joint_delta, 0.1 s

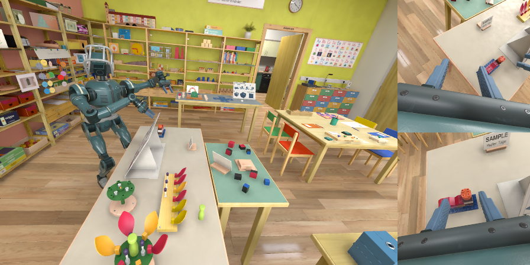R joints 75 10 -71 99 -137 73 45, 514 123 189, 58 49 -65, 64 -77 0, 56. L joints 75 100 -42 121 -84 70 17, 415 410 329, 74 -11 -67, -15 -99 -1, 56. Torso joints 269. Base. Camera 1546 -736 695, -49 75 -44, 81 58 9

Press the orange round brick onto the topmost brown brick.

done
